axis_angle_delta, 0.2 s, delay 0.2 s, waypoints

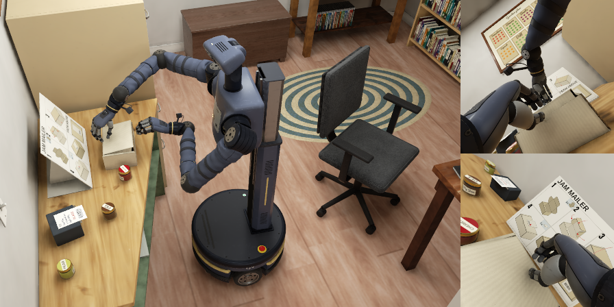R 623 -147 113, 12 7 -99, 86 49 14, 19, tips 15 29 124, 21 63 126, 4 63 125, -13 64 122, -28 66 110. L 457 -161 115, 88 -6 -47, -47 4 -88, 10, tips 15 -35 124, 21 -59 125, 4 -60 125, -13 -60 122, -28 -62 109. Base. Camera 411 1488 1513, -17 -70 -69, -98 22 1

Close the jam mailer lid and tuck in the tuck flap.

right position: -0.1 0.0 -0.6; rotation: 0.47 0.88 -0.06 0.2; gripper: 2.3; thumb: 0.2 -0.5 0.1; index: 0.0 0.1 0.0; middle: 0.0 0.0 0.1
left position: 0.1 0.1 -0.1; gripper: 0.9; thumb: 0.0 0.0 0.0; index: 0.0 0.0 0.0; middle: -0.1 0.1 0.0; ring: 0.0 0.0 0.0; little: 0.0 0.0 0.0
base: 0.0 0.0 0.0
